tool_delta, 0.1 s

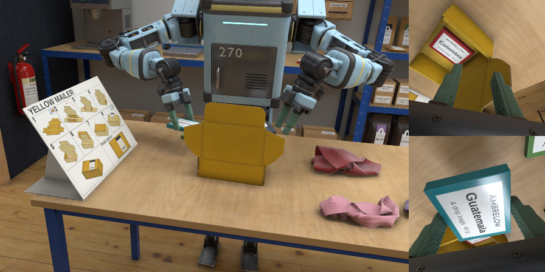R -59 455 1234, 30 94 -18, 53 0 85, 84. L 256 382 1031, -37 93 -3, 29 8 -95, 40. Base. Camera 571, 1 38 93, 100 -3 0

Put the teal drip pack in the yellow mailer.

R462489508514500541497 L491524492506504526500 B500500500
